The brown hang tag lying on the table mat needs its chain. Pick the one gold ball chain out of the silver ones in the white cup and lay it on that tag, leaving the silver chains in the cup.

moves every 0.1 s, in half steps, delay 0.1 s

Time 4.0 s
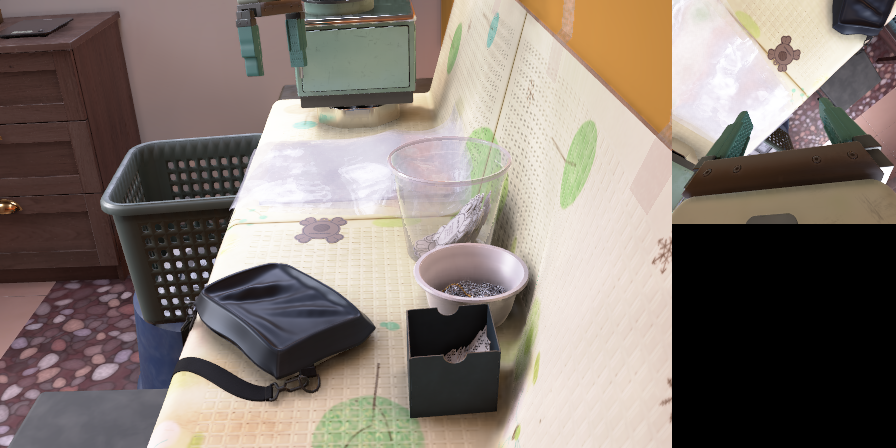C527 R472571531504599484440489421094e486461601

hold
R503500495498502499500
R506500487497504496493
R513500473495506491500
R519498460491510487493
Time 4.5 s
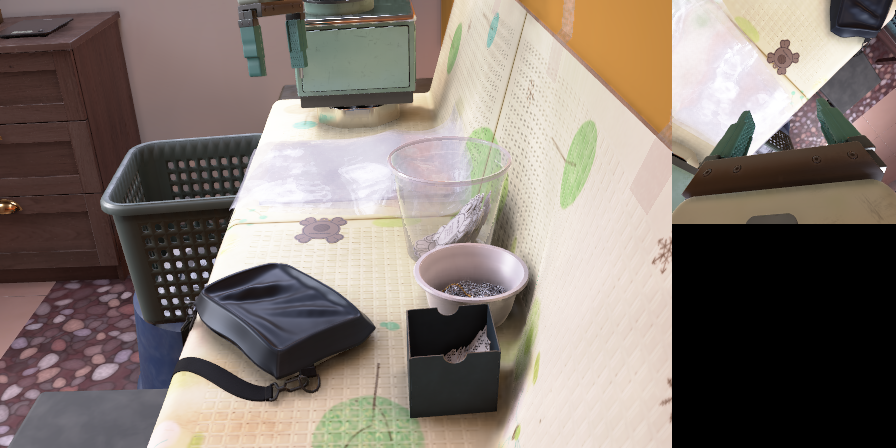C527 R473571528506598482438489422087e486462600

R525498446488512483500
R531496433486516478492
R535496424483518475500
R535496424481520475493
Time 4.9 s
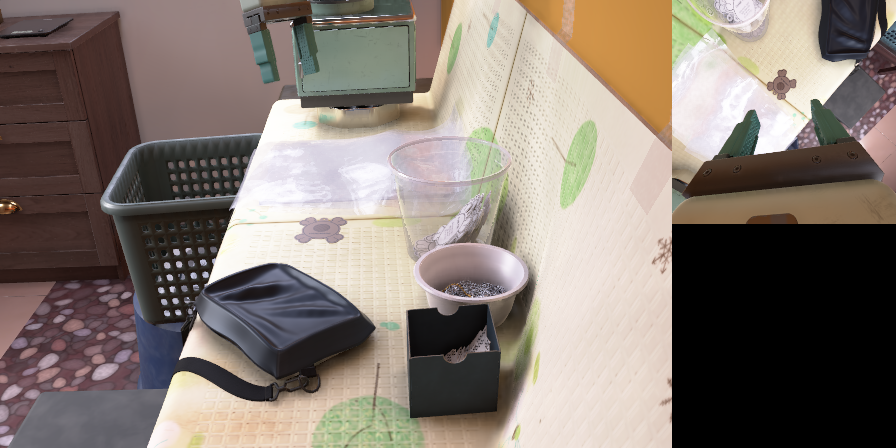C527 R479571516517595472429492430072e482465596

R536496422481520474500
R535496421481520474494
R535500419481520474500
R538506418481520474494
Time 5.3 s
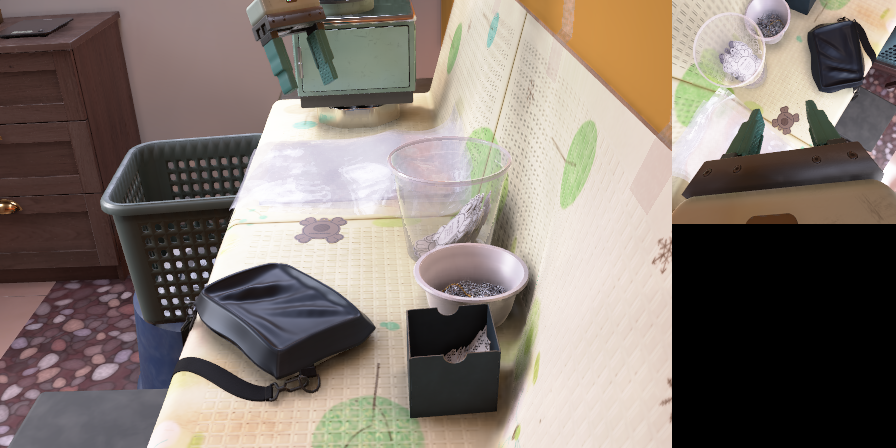C527 R486570499529586457419498441059e478471591

R537512416481520475500
R539518412482520476496
R537528411482518476500
R538540409483518475500
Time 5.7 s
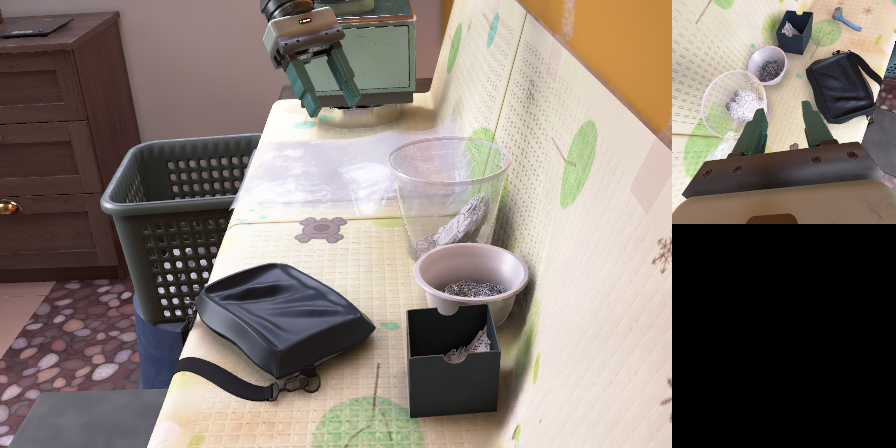C527 R495573481536573443412507453049e472481583

R537548411482518476500
R538554414483516479497
R533562420486516482500
R532570422488514483500
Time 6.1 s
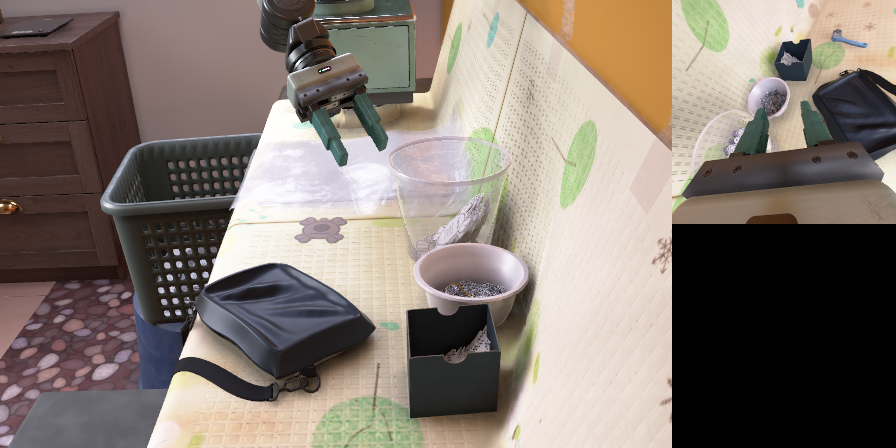C527 R503584463540560430409518463046e467502573

R530574426489512486500
R528574429489510486500
R527570438490508489500
R522562448492508489500
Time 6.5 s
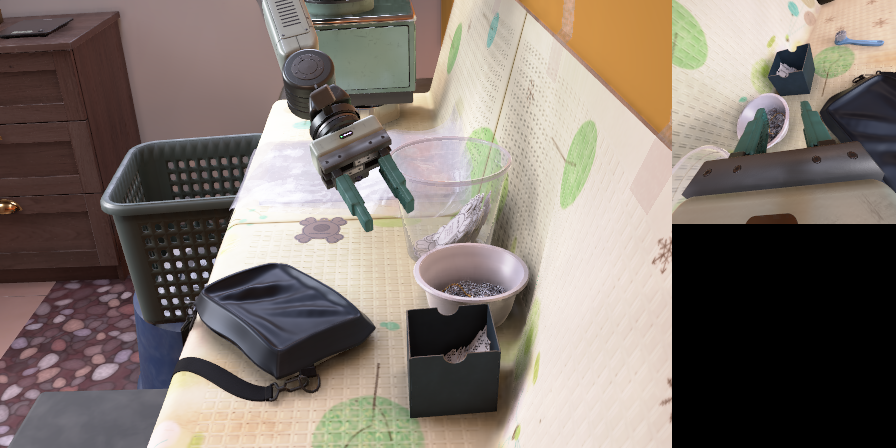C527 R509599447540550423408526469046e471529564

R516546461494506493500
R513532473495504496500
R510516483
R505508494498502499500
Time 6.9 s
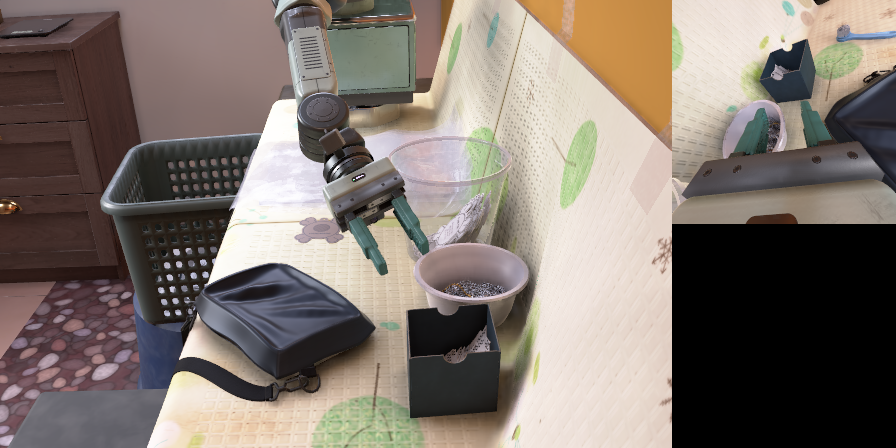C527 R513608440539545420409529472046e484548562

hold
hold
R502500501500500500497
R504504500
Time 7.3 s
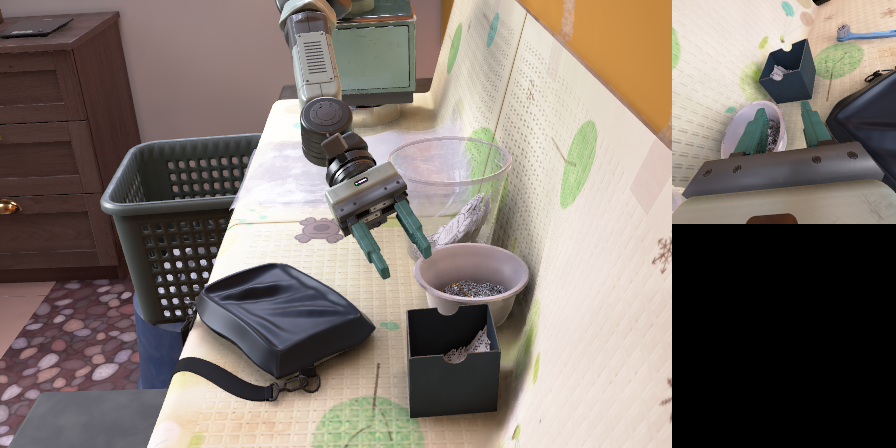C527 R513609439539545419408529472046e486551562

R506508501500498500496
R514518504501498503496
R515524507
R517524506502500501496
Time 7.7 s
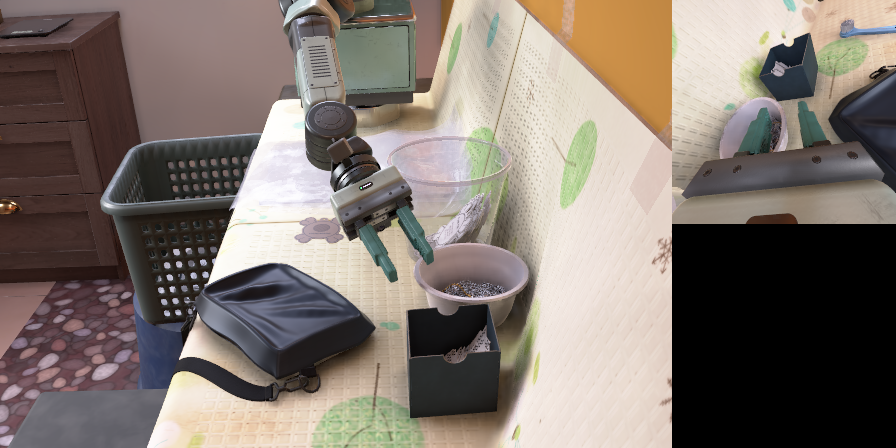C527 R515611440539545420408528472039e488552562

R514520504
R514516504500498500496
R507512503
R504504502500500500496
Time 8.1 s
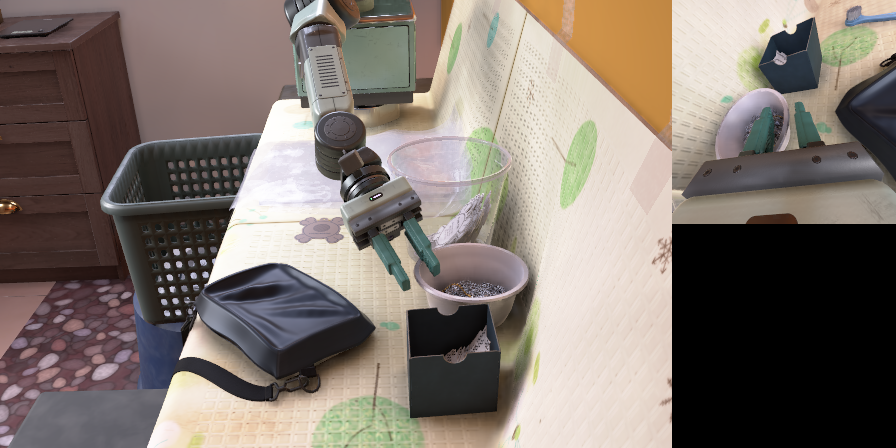C527 R518615441539546420409529471031e490555562

hold
hold
R501500498500500500496
hold
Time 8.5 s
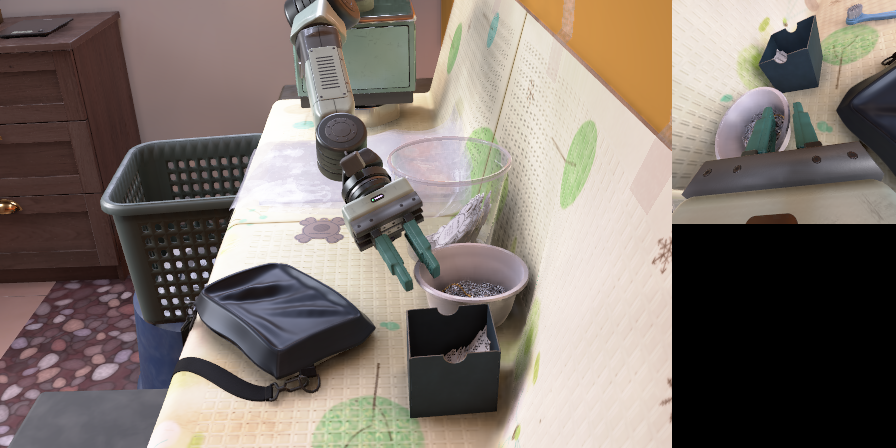C527 R518616441539546420408529472023e490556562

R502500501500500500496
hold
hold
R500500500
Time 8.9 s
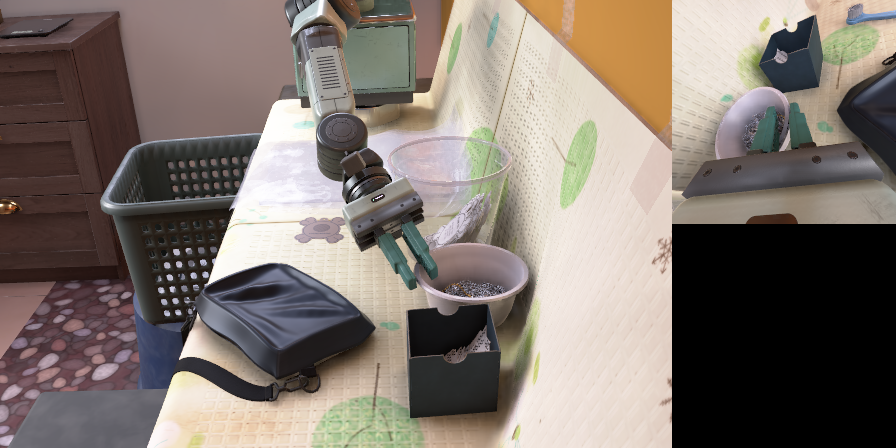C527 R518616441539546420408529472019e490556563

R500500500500500500496
hold
R500500500500500500496
hold
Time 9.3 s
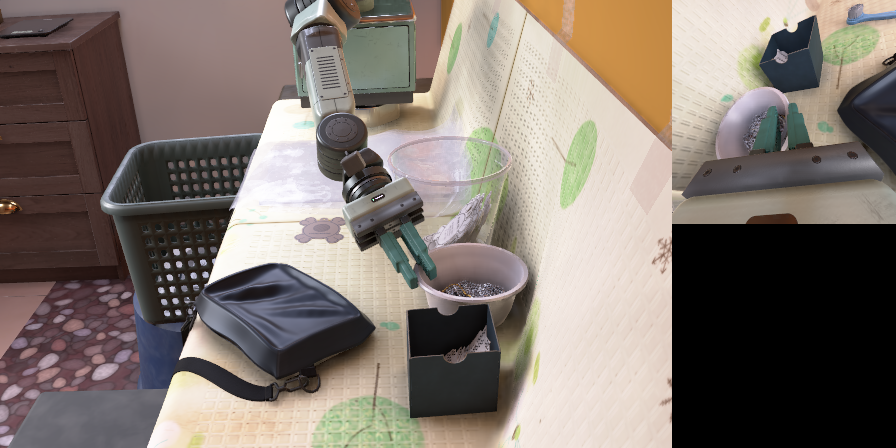C527 R518616441539546420409529472011e490556563

hold
R498500499500500500497
hold
R500500500500500500497
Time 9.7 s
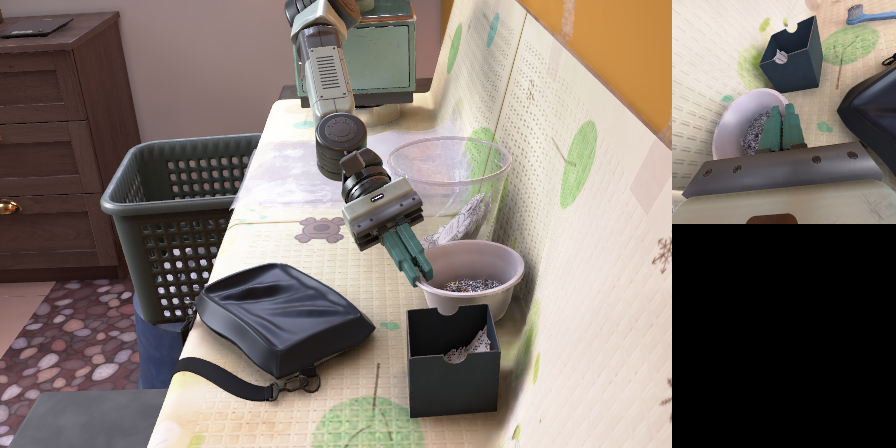C527 R518616441539546420409529471007e490556563

hold
hold
hold
hold
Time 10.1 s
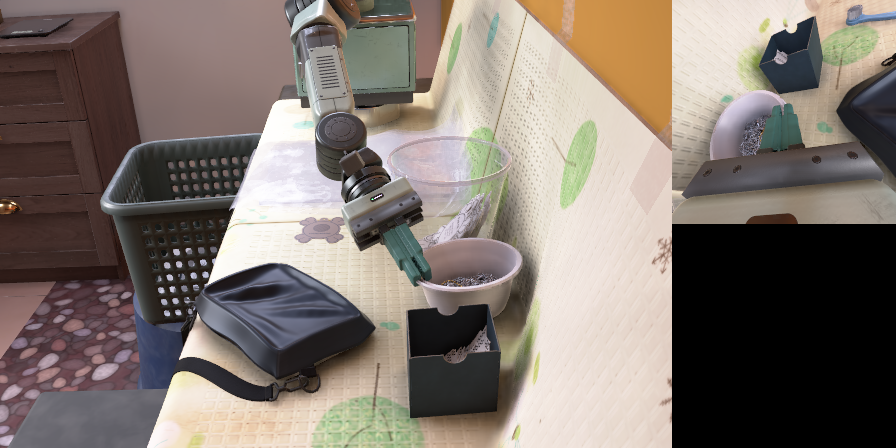C527 R518615441539546420409529472004e490556563

R502500501500500500506
hold
hold
hold
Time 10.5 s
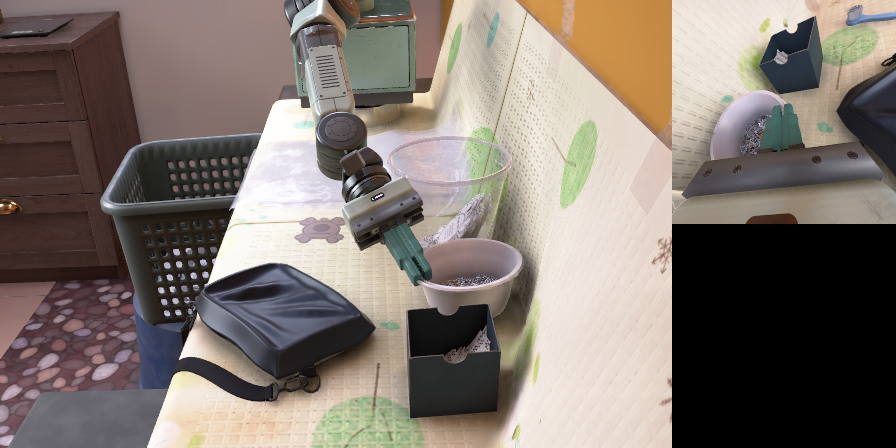C527 R518615441539546420409529472004e490555562

R500502500
hold
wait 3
R496500500
R491500500501500503500
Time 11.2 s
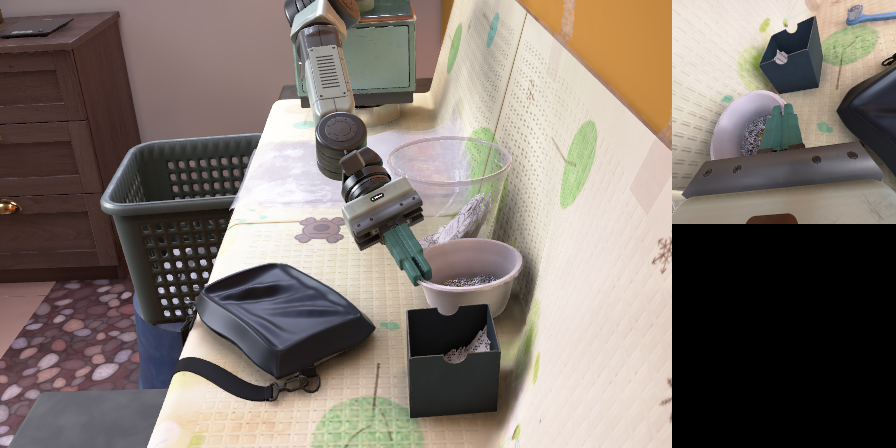C527 R518615441539546420409529472004e490555562

R480500500503500504500
R471500502504500506500
R462500506504500506500
R457500511504500506500
